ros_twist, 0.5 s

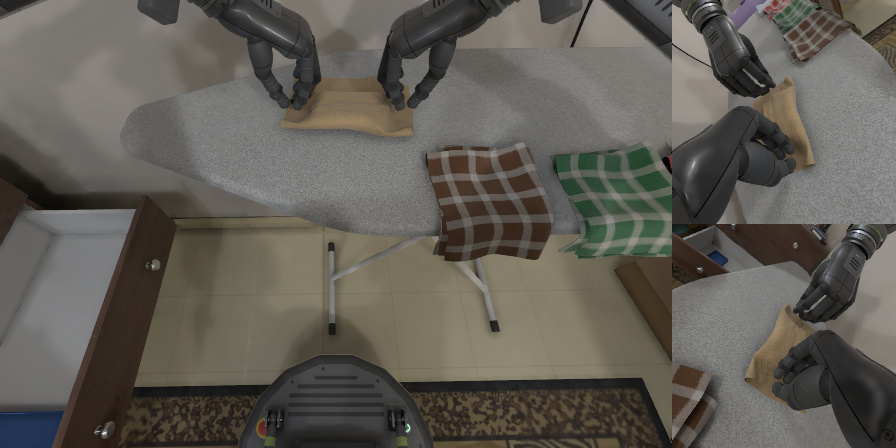R 543 -103 914, 0 0 -100, 9 100 0, 3, tips 15 38 124, 21 56 125, 4 56 125, -12 57 121, -27 59 109. L 545 65 913, 0 0 -100, -9 100 0, 3, tips 15 -38 124, 21 -56 125, 4 -56 125, -13 -57 122, -27 -59 109. Base. Head 0 49. Camera 179 0 1207, 48 0 -88, 0 -100 0

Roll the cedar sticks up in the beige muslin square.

right_twist: {linear: {x: 0.031, y: 0.004, z: 0.034}, angular: {x: 0.00, y: -0.01, z: 0.00}}
right_gripper: {position: 0.042}
right_thumb: {thumb_x: 0.000, thumb_y: -0.033, thumb_z: 0.000}
right_index: {index_x: 0.000, index_y: 0.033, index_z: 0.000}
right_middle: {middle_x: 0.000, middle_y: 0.032, middle_z: 0.000}
right_ring: {ring_x: 0.000, ring_y: 0.032, ring_z: 0.000}
right_little: {little_x: 0.001, little_y: 0.034, little_z: 0.001}
left_twist: {linear: {x: 0.033, y: -0.002, z: 0.034}, angular: {x: 0.00, y: 0.00, z: 0.00}}
left_gripper: {position: 0.042}
left_thumb: {thumb_x: 0.000, thumb_y: 0.033, thumb_z: 0.000}
left_index: {index_x: 0.000, index_y: -0.032, index_z: 0.000}
left_middle: {middle_x: 0.000, middle_y: -0.032, middle_z: 0.000}
left_ring: {ring_x: 0.000, ring_y: -0.031, ring_z: 0.000}
left_little: {little_x: -0.001, little_y: -0.031, little_z: 0.000}
cmd_vel: {linear: {x: 0.000, y: 0.000}, angular: {z: 0.000}}
head: {pan: 0.00, tilt: 0.00}
